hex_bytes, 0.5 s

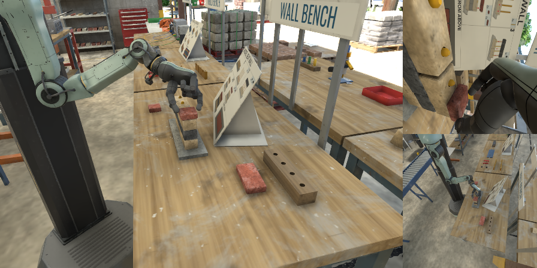R -57 338 785, 17 59 -79, 97 2 23, 36, tips 20 18 149, 20 91 150, 8 54 75, -13 52 67. Base. Camera 1359, -2 49 87, 100 4 0

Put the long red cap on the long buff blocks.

568A36A7182F95B84B8C580176F8018058A18018007FC8778017D088C800800800
